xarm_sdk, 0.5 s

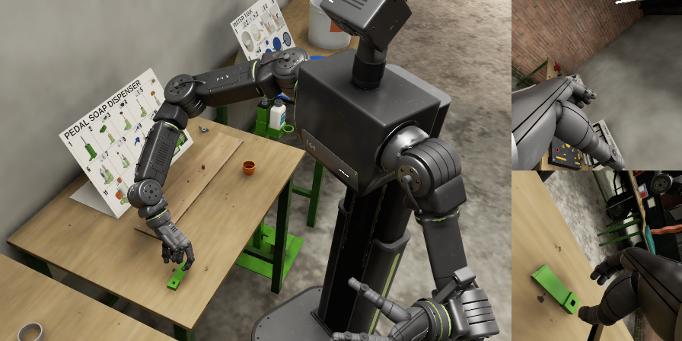R 469 -147 921, 28 20 -94, -57 82 0, 40, tips 12 13 104, 20 65 106, 6 66 105, -9 34 56, -18 33 50. L 429 367 1350, 55 -82 16, -83 -56 -6, 81, tips 13 10 103, 18 -89 104, 3 -89 105, -11 -90 102, -24 -88 86. Base. Camera 751 587 1934, -43 -61 -67, -83 56 3
right.set_servo_cartesian([469.1, -146.7, 920.7, 179.9, 20.3, -145.1])
right.set_gripper_position(421)
right.move_thumb(12.1, 12.9, 104.4)
right.move_index(19.7, 65.2, 105.6)
right.move_middle(5.6, 65.6, 105.1)
right.move_ring(-8.6, 33.7, 55.5)
right.move_little(-18.2, 32.5, 49.7)
left.set_servo_cartesian([428.9, 366.6, 1350.0, -20.2, -80.1, 144.1])
left.set_gripper_position(850)
left.move_thumb(12.6, 10.3, 103.3)
left.move_index(17.8, -89.0, 104.3)
left.move_middle(3.3, -89.5, 105.3)
left.move_ring(-10.6, -90.1, 102.1)
left.move_little(-23.7, -87.9, 85.7)
base.move(0.0, 0.0, 0.0)

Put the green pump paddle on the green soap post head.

right.set_servo_cartesian([481.8, -138.6, 878.3, 180.3, 20.0, -145.0])
right.set_gripper_position(423)
right.move_thumb(12.2, 13.0, 104.4)
right.move_index(19.7, 65.4, 105.7)
right.move_middle(5.6, 65.1, 105.0)
right.move_ring(-8.7, 33.8, 55.0)
right.move_little(-18.0, 32.4, 49.6)
left.set_servo_cartesian([429.2, 366.6, 1350.0, -20.3, -80.1, 144.1])
